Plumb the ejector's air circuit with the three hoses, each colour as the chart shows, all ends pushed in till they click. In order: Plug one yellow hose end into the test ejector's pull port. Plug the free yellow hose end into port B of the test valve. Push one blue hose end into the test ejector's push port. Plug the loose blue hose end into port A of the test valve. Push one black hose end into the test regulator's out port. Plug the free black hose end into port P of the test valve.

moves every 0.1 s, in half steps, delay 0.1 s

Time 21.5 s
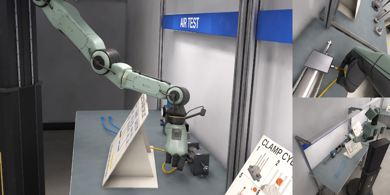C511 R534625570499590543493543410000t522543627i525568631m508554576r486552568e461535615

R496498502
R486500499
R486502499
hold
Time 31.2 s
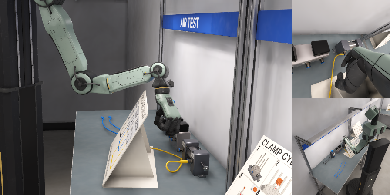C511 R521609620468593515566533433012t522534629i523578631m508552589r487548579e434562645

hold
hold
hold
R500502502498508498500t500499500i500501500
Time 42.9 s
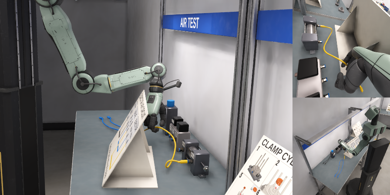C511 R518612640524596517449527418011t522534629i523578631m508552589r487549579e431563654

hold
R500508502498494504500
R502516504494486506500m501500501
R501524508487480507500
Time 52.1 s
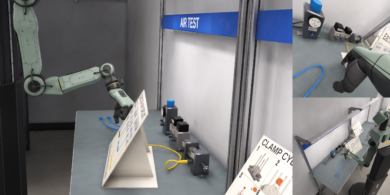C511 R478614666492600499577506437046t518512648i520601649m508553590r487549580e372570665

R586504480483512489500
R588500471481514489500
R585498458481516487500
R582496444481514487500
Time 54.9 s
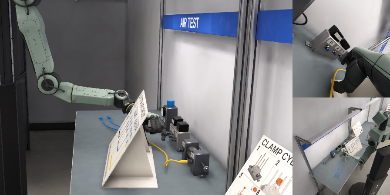C511 R512625640524587457582459462046t520512647i520601649m508553590r487549580e389568666

R462502529494476506500t499499500
R460504529494474506500t498499500
R460504527496472504500t497499500
R462504527496468504500
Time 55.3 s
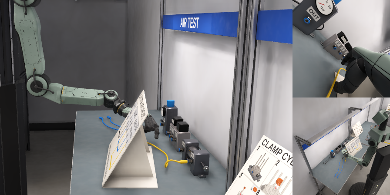C511 R503625647528586457590461481047t518511647i520601649m508553590r487549580e376570665

R462504525498466504500t501500501
R466502524500468502500
R472502520500470502500t500501501
R479502516500472502500t499501500
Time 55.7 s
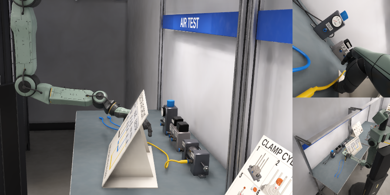C511 R496626652536586464593463504046t518511648i520601649m508553590r487549580e363570664

R485502511500476500500
R487502509500478500500t502500500
R489502509500480502500t501499500
R489502509500480502500
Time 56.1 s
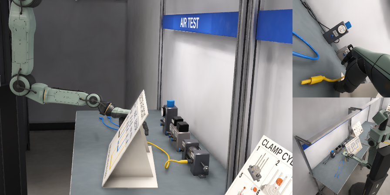C511 R493626655542586470591464521045t517513647i520601649m508553590r487549580e358570665

R491502509500478502500
R491502507500480502500
R493502508502482502500
R495500508502486500500
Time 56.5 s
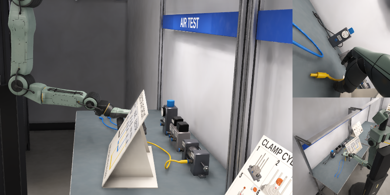C511 R491626658544586476587465535045t517512647i520601649m508553590r487549580e356570665

R498500504
R500500502500498500500
R500500500
Rt502499499
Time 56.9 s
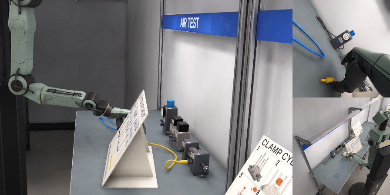C511 R490626658545587479585465539045t517512647i520601649m508553590r487549580e356570666

Rt500499499
Rt499499500
Rt501499500
Rt500500501
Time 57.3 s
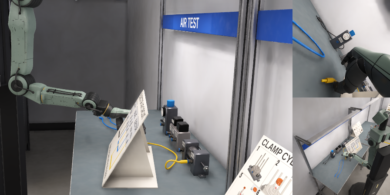C511 R490626658545587479585465539046t517511647i520601649m508553590r487549580e356570666

Rt501500501
hold
Rt501500500
Rt502500499i499499497
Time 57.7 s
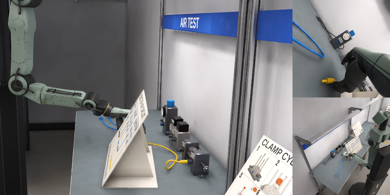C511 R490626658545587479585465539046t517512648i520601649m508553590r487549580e356570666

R500504498t502503498i500498500
R500508496500498502500t502509501i500491500m500500498r500500498
R498510498500496504500t503520499i502480498m500500496r500500496
R498512498500494506500t503525497i503475495
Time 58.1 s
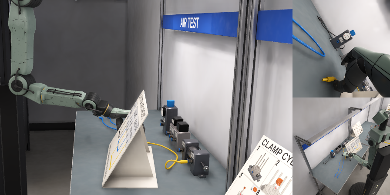C511 R490627658545587479585466540037t518517647i520595648m508553589r487549579e357570666

R498516498499494510500t504528494i504475493m500500496r500500496
R498512500499492512500t502519495m500500496r500500497
R496510500499490512500t501509497i501494498m500500496r500500497
R494510500499490512500t498468503i496529500m500500506r500500506
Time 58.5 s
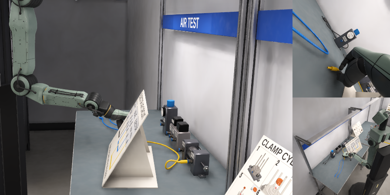C511 R489630658539590481585473545000t522547642i524567641m508553583r487549574e359570666

R492512501499490514500t498469497i496528498
R490516501499490518500t500476490i497525503
R486520501499488518500t503490488i499510504
R488514503499488518500t504511491i500500503r500500499
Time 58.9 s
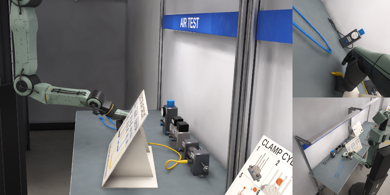C511 R487632658530594482584483552031t520525634i520597643m508553589r487549580e363570665

R490506503499488516500t502516493i501486498m500500497r500500497
R486508505499488518500t502518494i504478496m500500496r500500496
R484512505497490518500t502515494i505471494r500500496
R484516503497490518500t502514495i504476494m500500496r500500497
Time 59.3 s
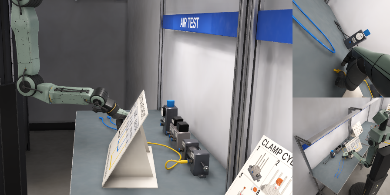C511 R485632659522596484580492560009t523541625i521586642m508553586r487549577e367570664

R484516501497490518500t501509497i502486497m500500496r500500497
R486514499499490516500t500505498i501492497r500500497
R488512499499492514500t499498501i500500498m500499500r500500499
R488512499497494512500t499489505i500506496m500499504r500500504
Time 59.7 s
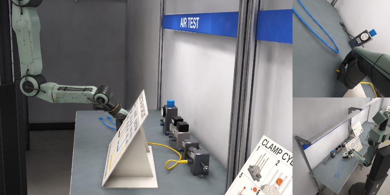C511 R482633659513598484576500565000t524553621i524566635m508552582r487549573e371570663

R490508501497496508500t498483508i499511496m500498505r500500507
R494506502500498504500t499485506i499511497m500499504
Rt499485506m500500503r500500503
R498508498500500502500t500488505m500501502
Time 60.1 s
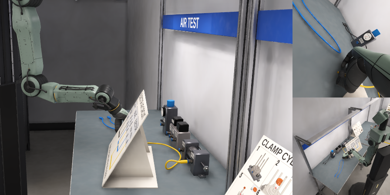C511 R480634660509598484574504567005t522540626i523577631m508551587r487549579e372570663

R502504498t500494502m500502502
hold
Rt500498501i500499500
Rt500499501
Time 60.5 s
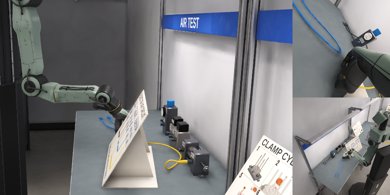C511 R480634660508598484574505567013t522533628i523579630m508552589r487549580e373570663

hold
R500492498
R500480498t500496503i499503500
R502466500t500494501i499506500
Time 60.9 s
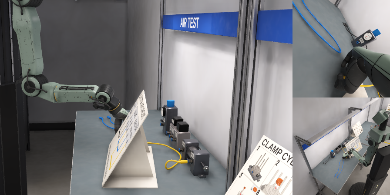C511 R480633659508598484574505567014t522532629i523578630m508552589r487549580e373570663

R504460500500502498500t500493500i499509500
R510464503500510494500t499491501i498510502
R516474505501516492500t496491508i498511508
R520480505501516490500t496490513i498507511
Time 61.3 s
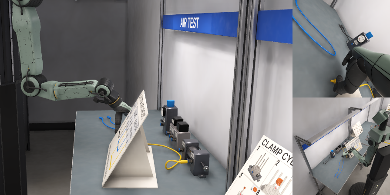C511 R482625660510598483577503564029t522523630i522589632m508553590r487549580e372570663

R522482504501518488500t499491514i499506513
R522486504501520488500t501494510
R520486505501518488500t501498505i499505506
R520484505501518488500
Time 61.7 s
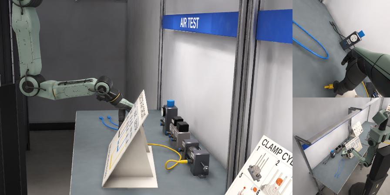C511 R487621661516597482585496552044t520512646i520598647m508553590r487549580e370570664

R520484505501518490500i500502501
R520486505501518490500t500499500
R522486504501518488500t500498500
R520486505501516488500
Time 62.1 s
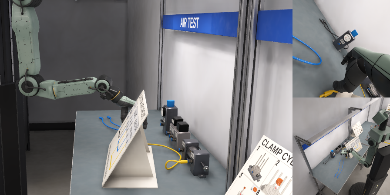C511 R491618662521596480591488539045t519513647i520600648m508553590r487549580e368570664

R518486505501516490500
R510490503500510494500
R504496500
hold
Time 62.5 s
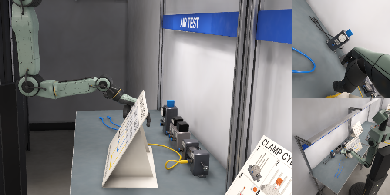C511 R495615662524595479594483531046t519511648i520600648m508553590r487549580e368570664

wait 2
R496506494498502500500t500502497i500498496
R491512485494506500500t500505499i500496500
R490514477490508499500t501517500i501484499m500500497r500500497
R488512475486510501500t500500498i500498495m500500501r500499500
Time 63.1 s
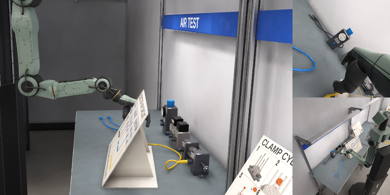C511 R494617661524594476594483529042t519514646i520598646m508553590r487549580e367570664

R484512473484512501500t500498493i500501492m500500501r500500501
R484514471484512501500t500496490i500505492
R486512469484510503500t501502490i501499492
R486512471486510503500t502504490i502497492
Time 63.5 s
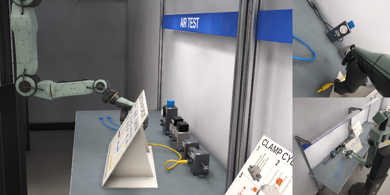C511 R491619654521591464596486523037t520517640i520594640m508553590r487548580e364570664

R486510477488508501500t501505492i501496493
R487510481488508501500t500505498i500497500m500500499r500500499
R489528483486510503500t500512498i501489498m500500496r500500497
R491548485484512503500t500501499i500499499m500499500r500499500
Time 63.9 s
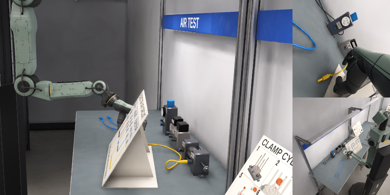C511 R488622648517587454598490517029t521523630i522589632m508553590r487549580e363570664

R495548492488508503500t500501500i500498498m500499500r500499500
R498536496t501495499i500505500m500500502r500500502
R500526498i500502500
R500518500
